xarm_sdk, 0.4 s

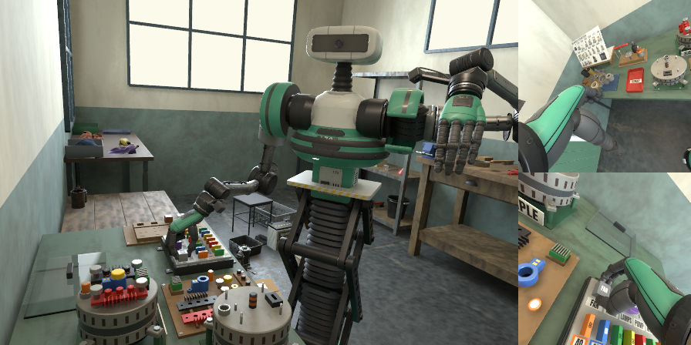R 390 -322 57, 3 1 -100, 77 -64 2, 21, tips 14 27 124, 23 63 125, 6 63 125, -10 43 56, -22 42 51. L 379 331 439, 0 0 -100, -100 0 0, 96, tips 15 12 123, 21 -106 124, 4 -106 125, -13 -107 122, -28 -104 102. Base. Camera 1162 344 554, -86 -46 -22, -49 87 6
right.set_servo_cartesian([389.6, -322.1, 57.1, 179.0, -1.8, 50.5])
right.set_gripper_position(186)
right.move_thumb(13.8, 27.1, 124.1)
right.move_index(23.2, 62.7, 125.0)
right.move_middle(5.8, 63.4, 124.7)
right.move_ring(-9.8, 43.0, 55.9)
right.move_little(-21.8, 41.6, 51.3)
left.set_servo_cartesian([378.6, 330.7, 439.0, -179.9, -0.1, -89.9])
left.set_gripper_position(850)
left.move_thumb(15.1, 12.0, 123.1)
left.move_index(21.1, -105.7, 124.2)
left.move_middle(4.0, -106.2, 125.3)
left.move_ring(-12.5, -106.9, 121.5)
left.move_little(-28.1, -104.4, 102.2)
base.move(0.0, 0.0, 0.0)

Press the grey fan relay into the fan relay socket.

right.set_servo_cartesian([388.4, -322.8, 55.8, 179.2, -1.6, 50.4])
right.set_gripper_position(216)
right.move_thumb(13.8, 24.6, 124.4)
right.move_index(24.1, 63.9, 124.9)
right.move_middle(6.3, 64.4, 124.8)
right.move_ring(-9.9, 43.2, 55.7)
right.move_little(-21.4, 41.6, 51.3)
left.set_servo_cartesian([379.2, 330.0, 439.4, -179.9, 0.0, -89.9])
base.move(0.1, -0.1, 0.0)
